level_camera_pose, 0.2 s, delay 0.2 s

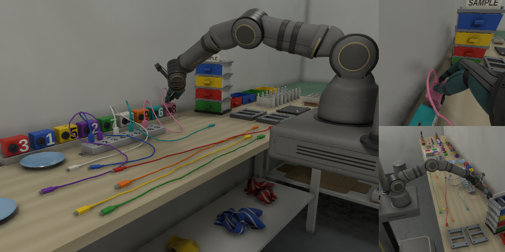R -79 246 1294, -53 73 43, 65 3 76, 2, tips 11 28 105, 13 47 106, 6 38 53. Base. Camera 326, 0 26 96, 100 0 0
R480562573447573543565503576002t500500500i500500500m500500500 B500500500

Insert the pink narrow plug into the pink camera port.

R480561573447573543565503576003t500499500i500501500
